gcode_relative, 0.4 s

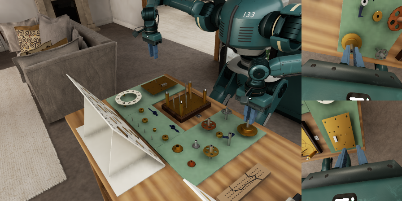R 389 -284 169, -1 0 -100, 0 -100 0, 28. L 358 283 67, 1 0 -100, 0 -100 0, 11. Base. Camera 976 634 621, -42 -72 -56, -82 56 -10

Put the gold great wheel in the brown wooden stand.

T2 G91 G1 X2.5 Y-28.0 Z49.9 A0.0 B0.0 C0.0 S0.0
